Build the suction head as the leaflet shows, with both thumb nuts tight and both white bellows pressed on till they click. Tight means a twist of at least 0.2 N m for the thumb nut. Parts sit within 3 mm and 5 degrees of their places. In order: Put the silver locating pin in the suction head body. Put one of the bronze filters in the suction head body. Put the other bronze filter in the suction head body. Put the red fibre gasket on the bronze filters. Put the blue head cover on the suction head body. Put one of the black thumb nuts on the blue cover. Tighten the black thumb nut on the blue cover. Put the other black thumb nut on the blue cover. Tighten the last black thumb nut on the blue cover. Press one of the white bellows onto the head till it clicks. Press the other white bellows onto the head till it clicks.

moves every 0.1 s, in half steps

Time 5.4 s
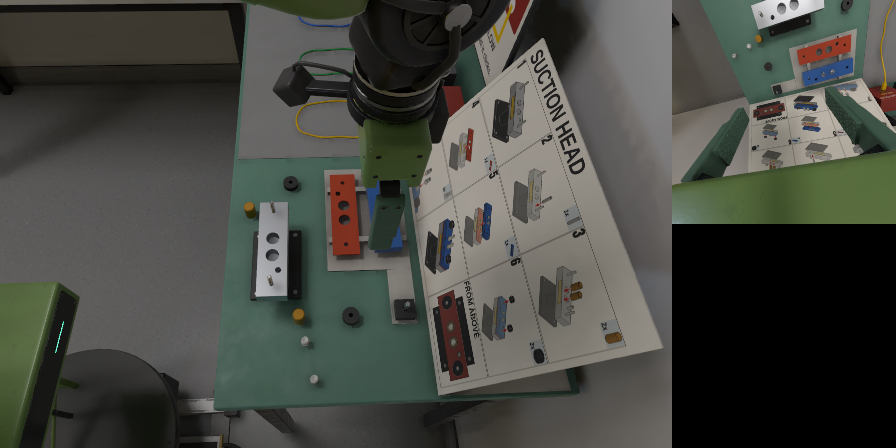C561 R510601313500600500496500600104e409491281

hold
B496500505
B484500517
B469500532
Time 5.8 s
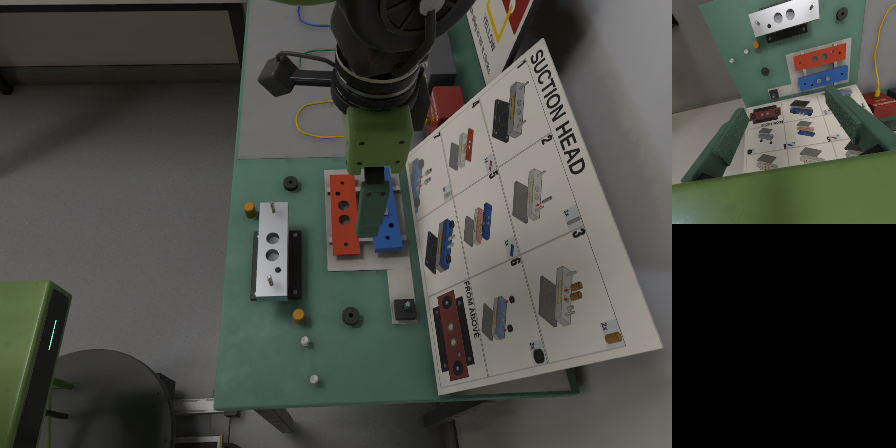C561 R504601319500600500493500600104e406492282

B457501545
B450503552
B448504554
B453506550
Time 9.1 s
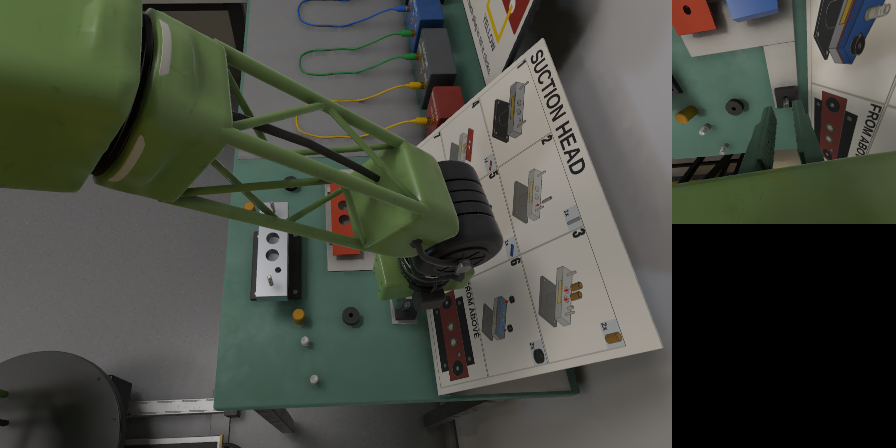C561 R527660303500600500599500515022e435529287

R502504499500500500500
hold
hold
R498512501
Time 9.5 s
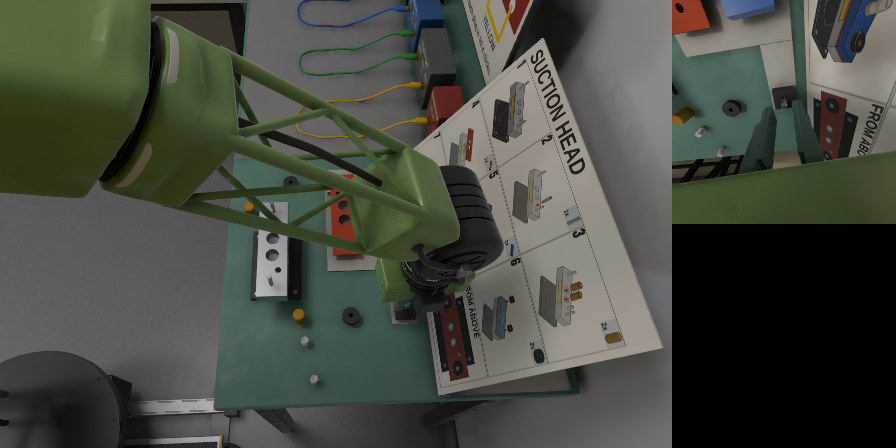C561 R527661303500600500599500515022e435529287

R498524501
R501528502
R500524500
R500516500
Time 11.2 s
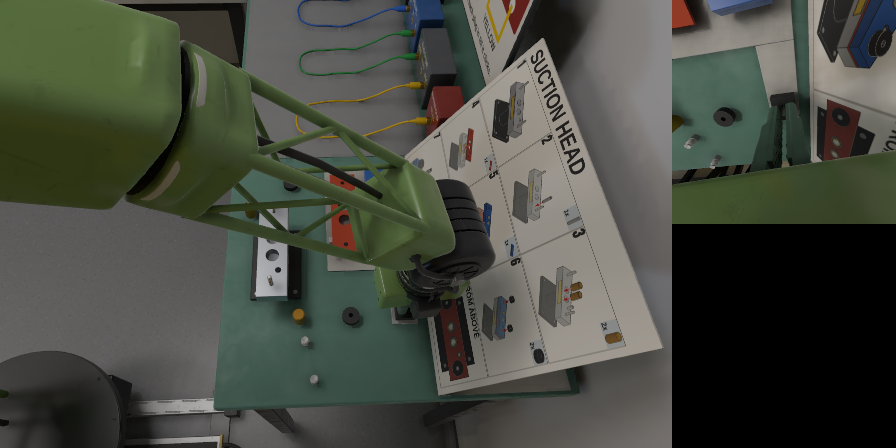C561 R528667303500600500599500515007e438532287

hold
hold
hold
R500492500
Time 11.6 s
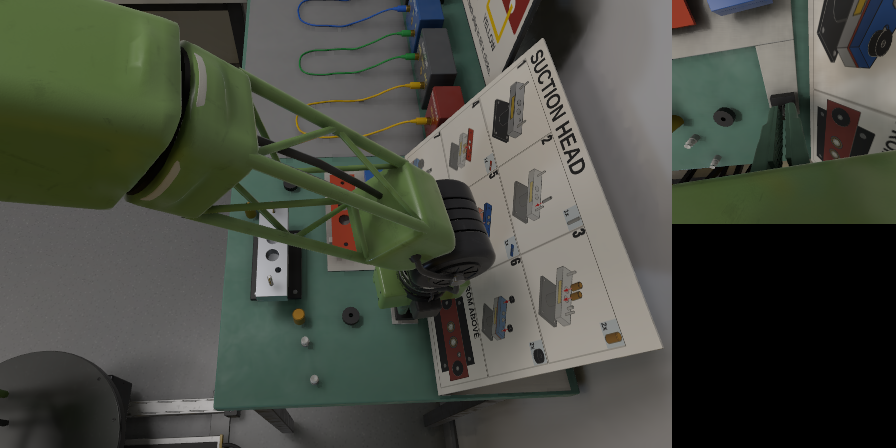C561 R528667303500600500599500515006e438532287

R500476500
R488454504
R468432507500502500500
R441422512
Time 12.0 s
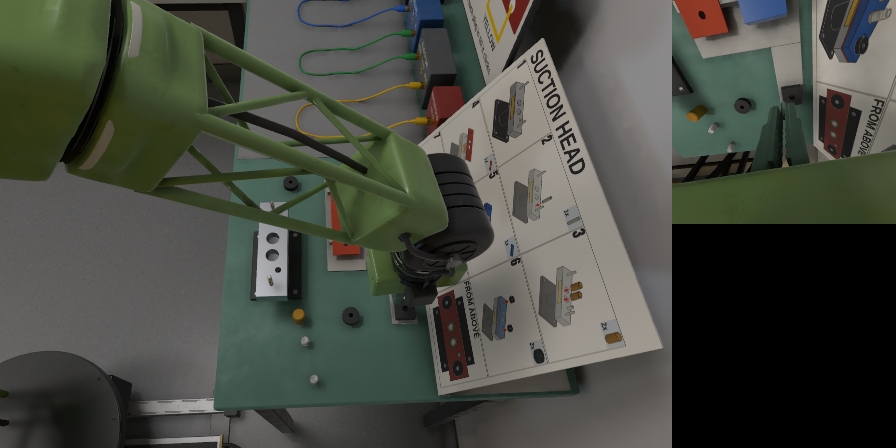C561 R524657304500600500599500515006e432526287

R419430516500502500500
R404446520
R396456521500504503500
R392468524
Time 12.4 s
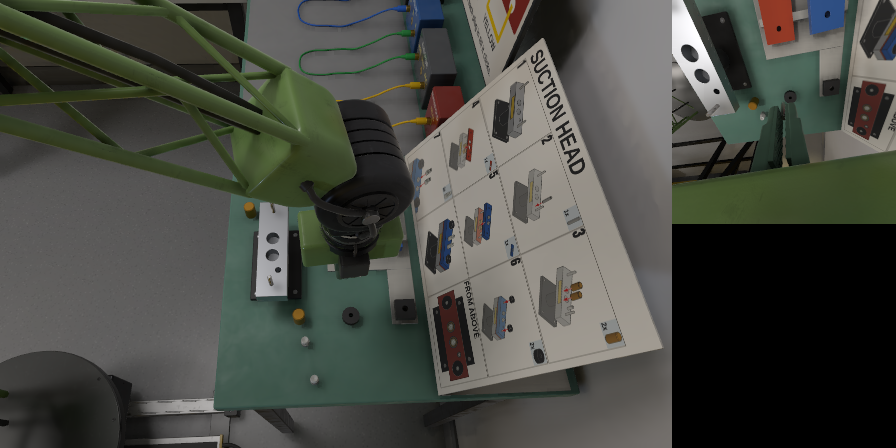C561 R504644308501600500599499513006e413512287

R391484525
R401502522501502502500
R424520515
R452530509498502501500
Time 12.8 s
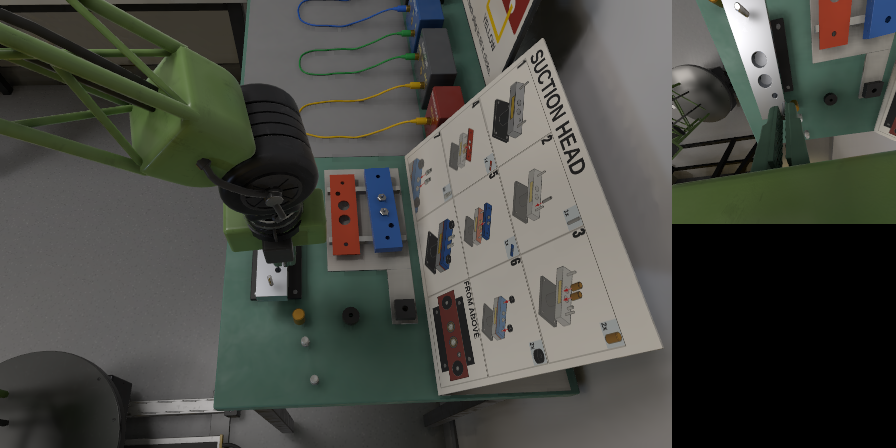C561 R482645313500600500599500511006e400504289

R476530505498502501500
R491522502
hold
hold
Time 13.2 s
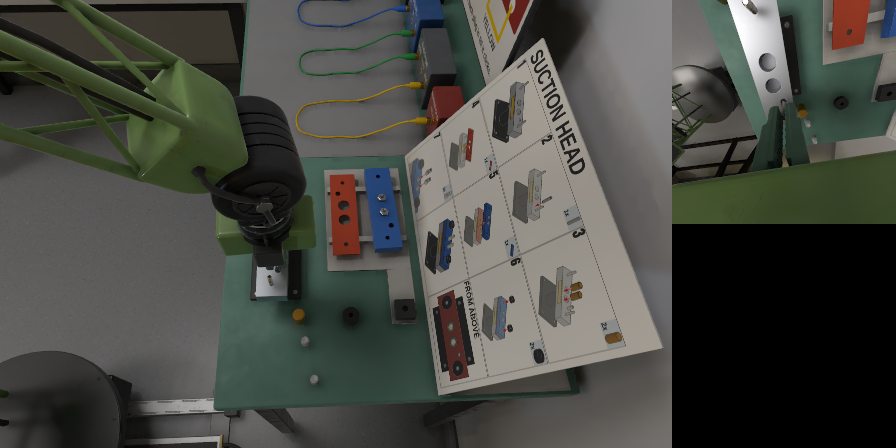C561 R480649313500600500599500510006e401504290

hold
hold
R500506500
R500510500
R500514500
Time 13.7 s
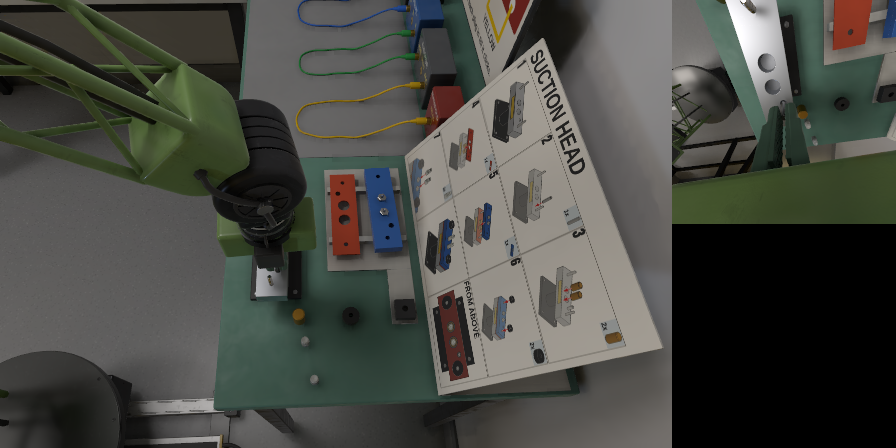C561 R480650313500600500599500511006e401505290

R498516501
R500520500
R500520500
R500512500
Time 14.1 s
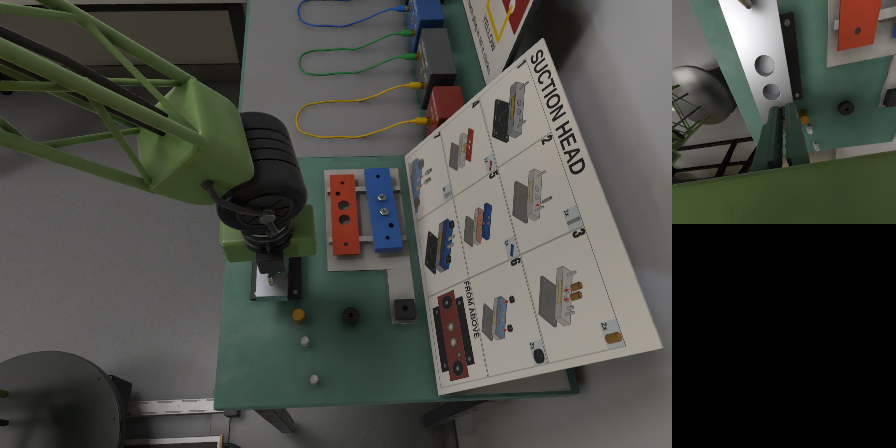C561 R480654313500600500599500510006e404506291

R500502500499500498500
R500502500
hold
R500502500500500500515
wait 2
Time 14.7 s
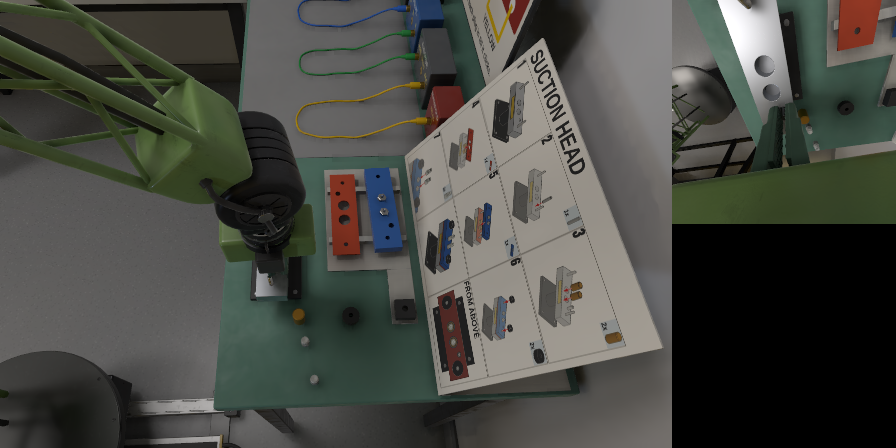C561 R480654313501600499599499510006e404506291

hold
hold
hold
R500496500
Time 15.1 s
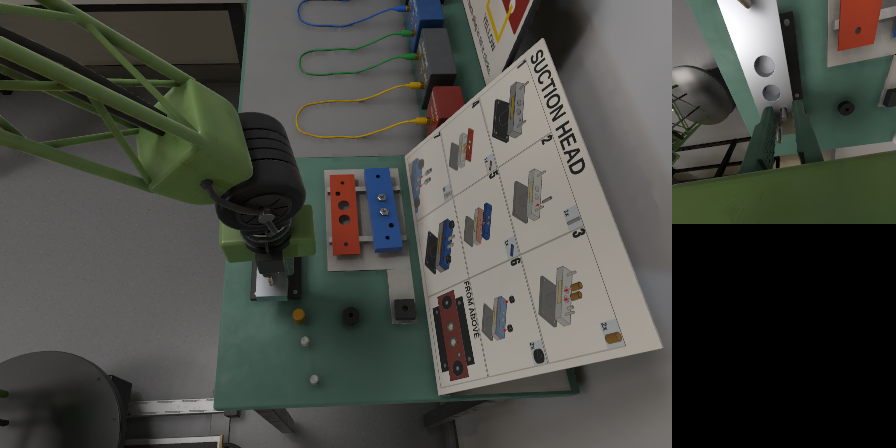C561 R480655313501600499599499510021e404507291

R500486500500498500500
R500470500500494500500
R500444500501488502500
R502426499501484502500
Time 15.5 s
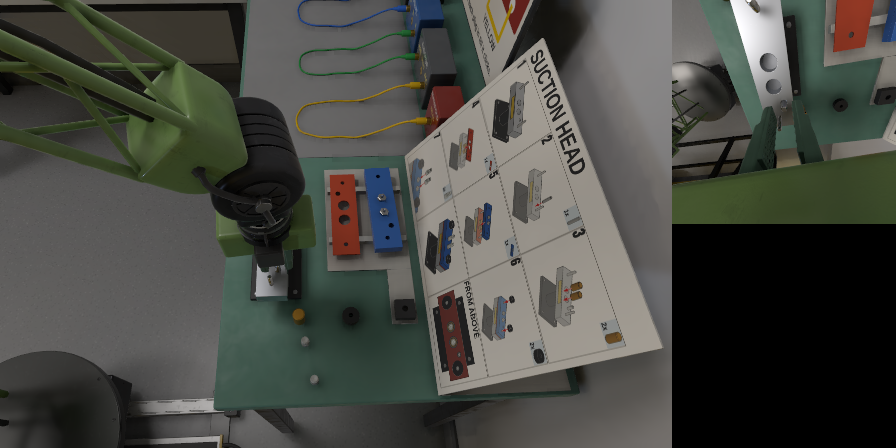C561 R480648313500600499599500515021e400504290

R506430488500484500500
R514450475500484500500
R526490455500482500500
R533528440500480500500
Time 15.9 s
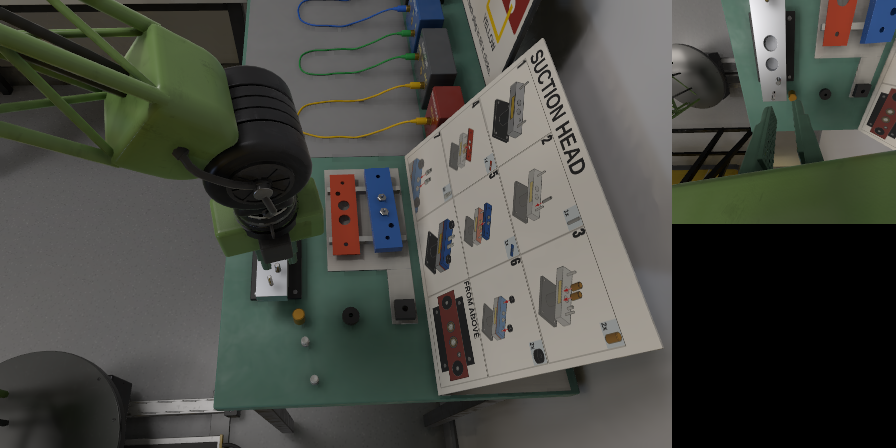C561 R483637307500600500596500528021e396501285

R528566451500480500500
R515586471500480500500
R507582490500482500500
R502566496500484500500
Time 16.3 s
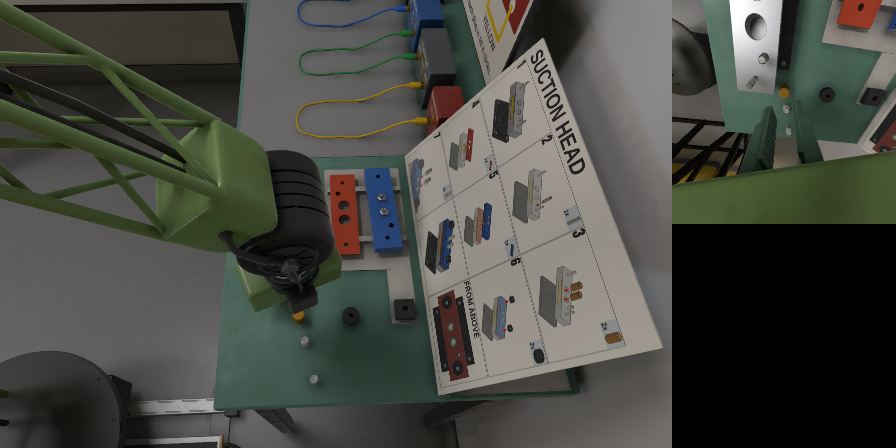C561 R487654300500600500591500542021e408508284

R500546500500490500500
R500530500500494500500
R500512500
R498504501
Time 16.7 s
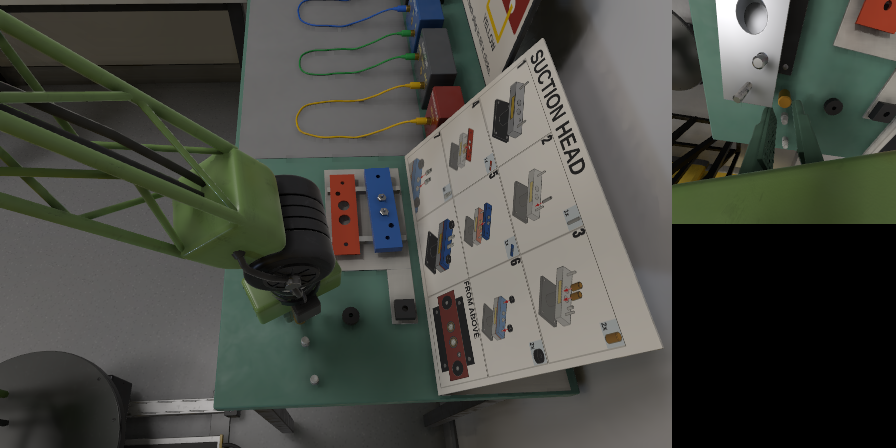C561 R487661300500600500588500548021e412511285

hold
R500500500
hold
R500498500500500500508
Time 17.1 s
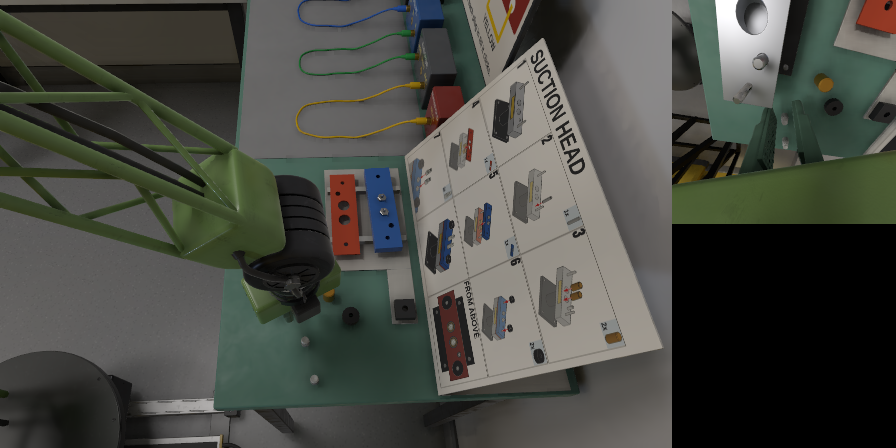C561 R487661300500600500588500548021e412511285

R500486500
R501472502500498500500
R506454505
R514446512500498500500
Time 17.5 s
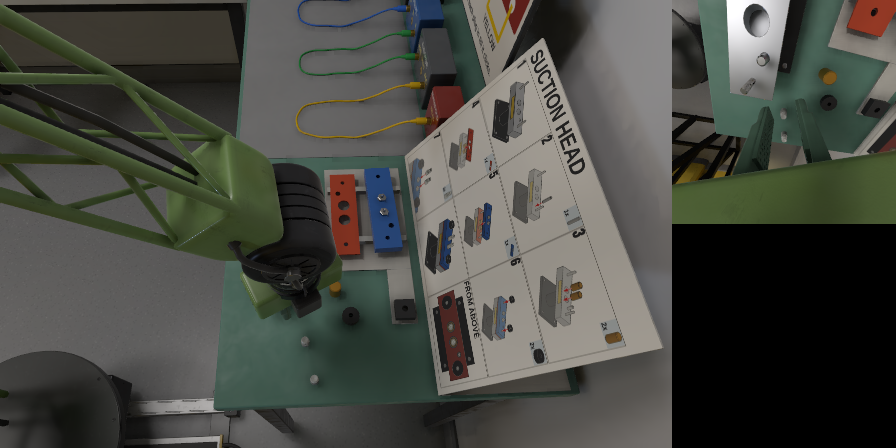C561 R488656300500600500588500548029e409508284

R523466520
R532500526500498500500
R535536526
R531556524500498500500
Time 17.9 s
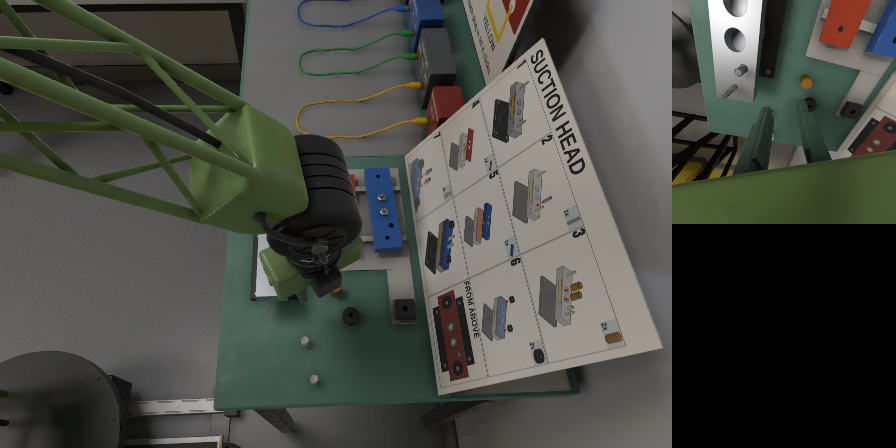C561 R494654305500600500587500549029e412511287

R524562519
R516558511
R505544504
R501530502500498500500
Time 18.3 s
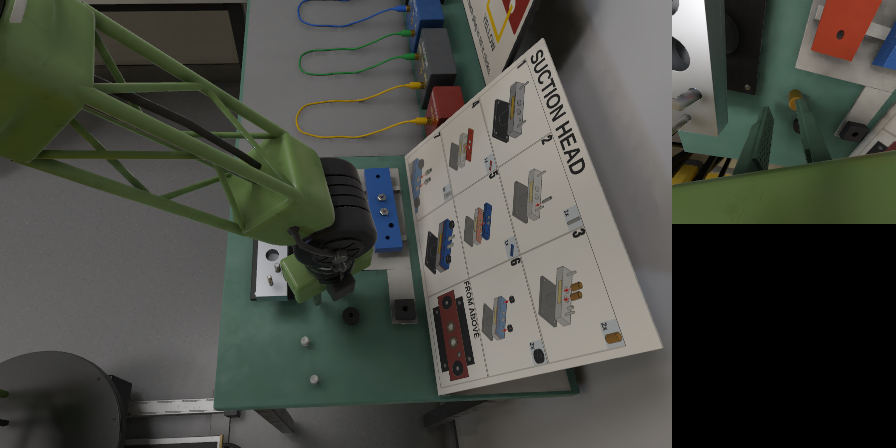C561 R498665308500600500587500550028e421517290

R497518500
hold
hold
R498506501
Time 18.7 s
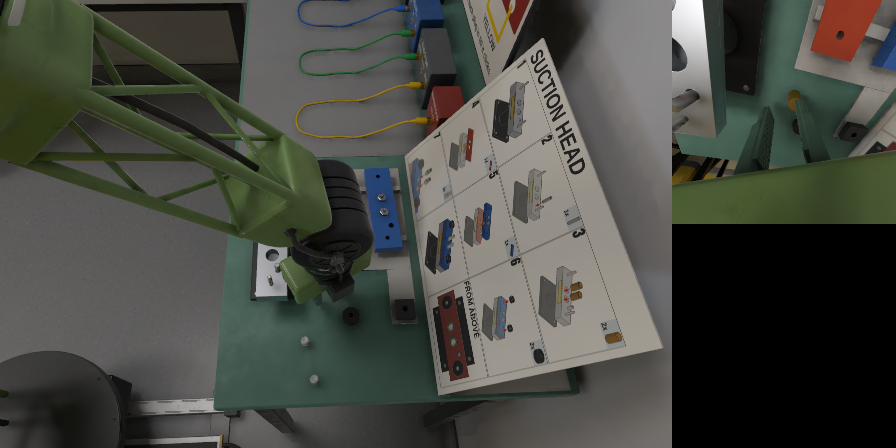C561 R498665308501600501586499551028e421517290

R497496500
R498488501498500501500
R501484502500504500500
R506488505500510500500
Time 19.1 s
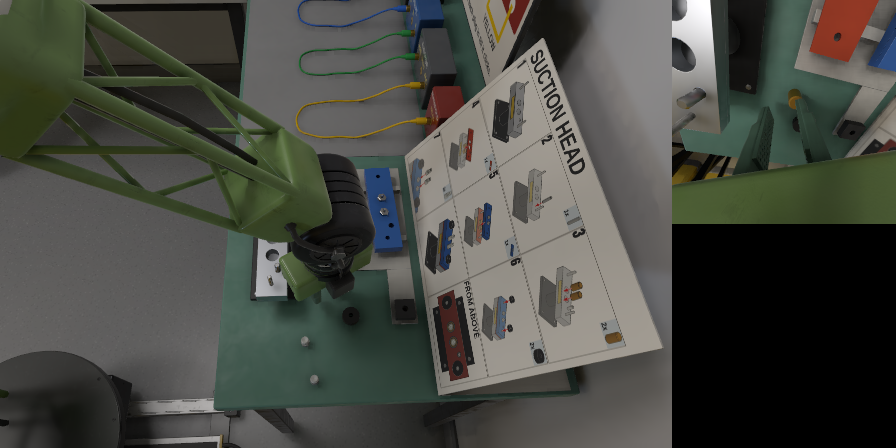C561 R498663309501600500587499550029e419516290

R512494509498516501500
R514500512498518501500
R513502510500516500500
R509502506500510500500
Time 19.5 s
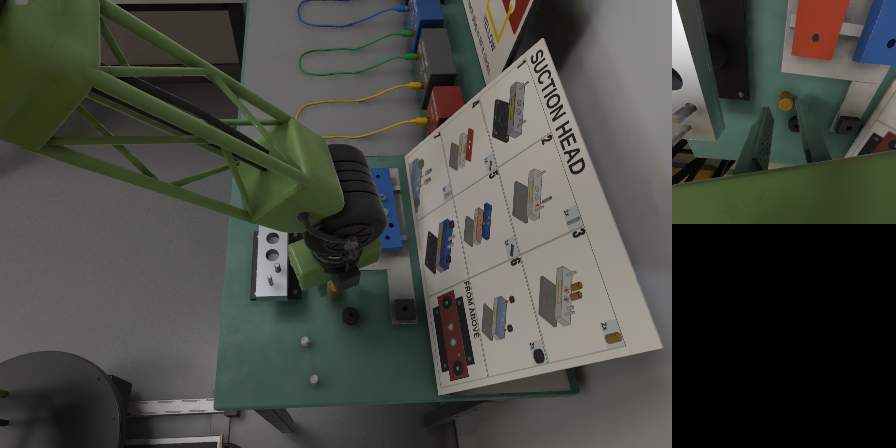C561 R501663311500600500592500539029e421518291

hold
hold
hold
R497508500
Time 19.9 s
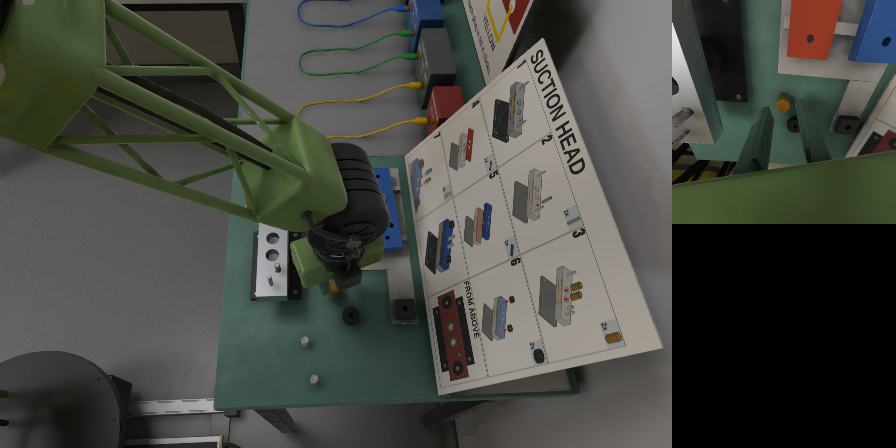C561 R501663311500600499593500537029e421518291

R498518501
R500522500
R500520500
R500512500502500499500
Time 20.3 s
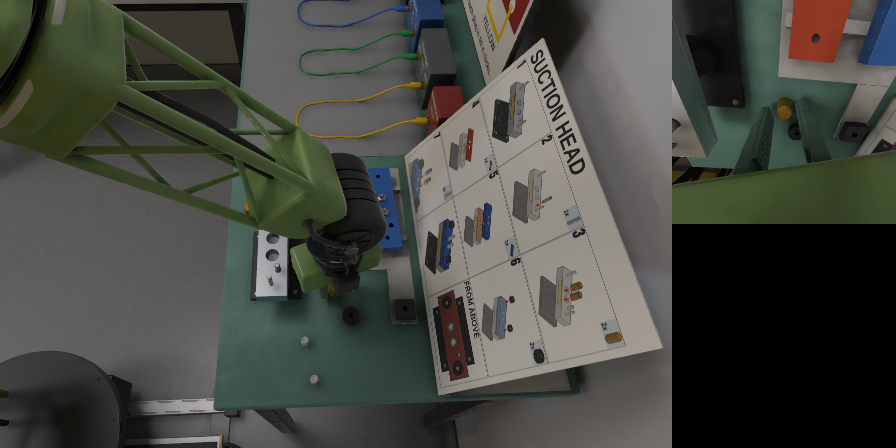C561 R501667311500600500593500537029e423520292

hold
hold
hold
R500500500501500502470
hold
